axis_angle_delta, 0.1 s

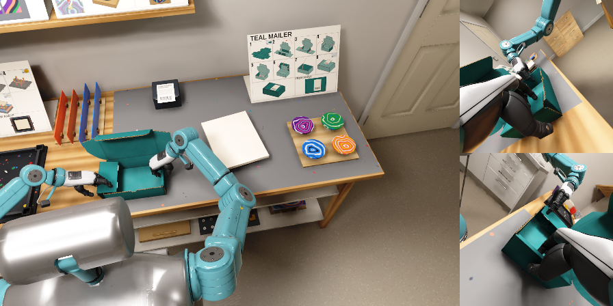R 554 -91 840, 1 3 -100, 0 100 3, 0, tips 15 36 123, 16 55 123, 7 45 59. L 509 132 868, 4 -26 -96, -16 95 -27, 40, tips 16 -9 124, 15 -86 126, 6 -44 74. Base. Camera -116 -246 1887, 57 -9 -82, -16 -99 0

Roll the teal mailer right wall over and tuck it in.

right position: 0.0 -0.2 -1.4; rotation: -0.43 0.90 -0.11 1.1; thumb: 0.1 1.2 -0.4; index: 0.1 -0.7 -0.3; middle: 0.0 0.0 0.4
left position: 0.5 -0.4 0.5; rotation: -0.99 -0.14 0.00 3.0; gripper: 2.5; thumb: -0.1 -1.1 0.0; index: 0.1 1.1 0.0; middle: 0.0 0.0 0.0
base: 0.0 0.0 0.0
